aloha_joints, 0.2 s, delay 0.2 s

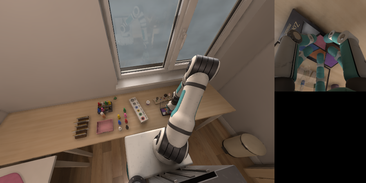R joints 38 43 121 -10 17 -101, 380 -268 38, -4 -3 -100, 30 95 -4, 37, tips 0 -25 147, 24 -8 146, 15 21 147, -16 23 147, -24 -8 147. Torso joints 746. Base. Camera 17 168 908, 62 -14 -77, -21 -98 0
[0.667, 0.744, 2.112, -0.174, 0.302, -1.763, 0.23, 0.000, -0.025, 0.147, 0.024, -0.008, 0.146, 0.015, 0.021, 0.147, -0.016, 0.023, 0.147, -0.024, -0.008, 0.147, 0.746, 0.000, 0.000, 0.000]

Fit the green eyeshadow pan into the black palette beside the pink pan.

[0.665, 0.709, 2.123, -0.163, 0.325, -1.774, 0.24, 0.000, -0.027, 0.147, 0.025, -0.009, 0.147, 0.016, 0.023, 0.147, -0.016, 0.022, 0.146, -0.026, -0.009, 0.146, 0.746, 0.000, 0.000, 0.000]
